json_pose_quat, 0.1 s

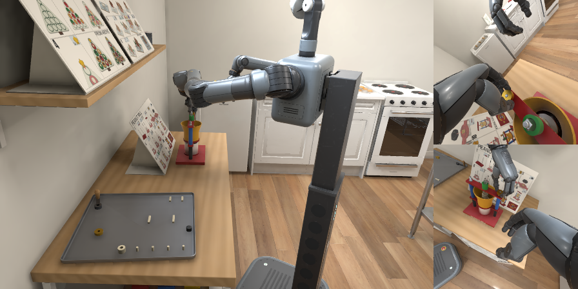R 514 -256 273, -32 13 -94, 83 51 -21, 40, tips 17 18 124, 26 75 125, 6 75 124, -15 75 121. L 635 -75 229, 1 0 -100, -20 98 0, 21, tips 17 -26 123, 25 -64 125, 6 -63 124, -13 -41 58. Base. Camera -258 1271 739, 44 -81 -40, -87 -49 3
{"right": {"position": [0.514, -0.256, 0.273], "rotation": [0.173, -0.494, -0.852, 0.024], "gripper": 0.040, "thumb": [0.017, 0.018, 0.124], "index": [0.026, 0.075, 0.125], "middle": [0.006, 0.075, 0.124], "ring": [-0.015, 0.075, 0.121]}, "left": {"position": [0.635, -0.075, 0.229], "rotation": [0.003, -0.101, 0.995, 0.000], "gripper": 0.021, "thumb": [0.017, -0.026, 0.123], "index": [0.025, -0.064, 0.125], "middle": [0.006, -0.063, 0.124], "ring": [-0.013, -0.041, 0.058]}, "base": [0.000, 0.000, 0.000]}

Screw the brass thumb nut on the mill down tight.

{"right": {"middle": [0.006, 0.074, 0.124], "ring": [-0.015, 0.076, 0.121]}, "left": {"position": [0.634, -0.075, 0.230], "rotation": [-0.001, 0.086, 0.996, 0.000], "gripper": 0.006, "thumb": [0.019, -0.044, 0.118], "index": [0.024, -0.052, 0.121], "middle": [0.006, -0.055, 0.121]}}
